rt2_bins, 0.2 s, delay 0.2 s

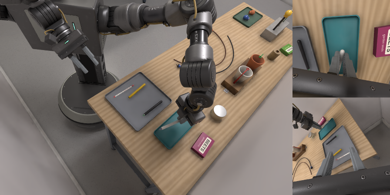R 350 191 194, 42 66 -63, 49 -74 -46, 40. L 476 568 68, 1 -3 -100, 87 49 0, 10. Camera 758 362 700, -50 8 -86, -4 99 11

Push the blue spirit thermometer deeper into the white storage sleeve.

0 128 128 128 128 128 128 162 128 128 127 129 128 128 255
